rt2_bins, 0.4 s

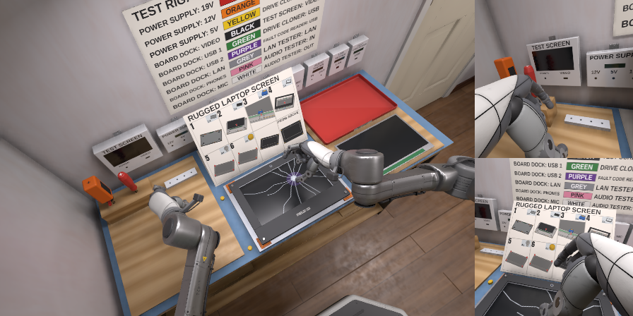R 669 19 969, 23 52 -82, 97 -11 20, 46, tips 12 8 133, 16 94 134, 7 47 80, -11 43 71. L 791 389 936, 45 -26 -86, -79 -57 -24, 43, tips 12 -10 131, 16 -92 132, 6 -47 80, -11 -44 71. Base. Camera 335 300 1726, 51 -17 -85, -46 -88 -10

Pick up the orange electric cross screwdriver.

0 127 134 143 159 116 126 141 128 128 128 128 128 128 128 128 128 128 128 128 136 167 137 98 104 170 148 128 128 128 128 128 128 128 128 128 128 128 128 128 128 128
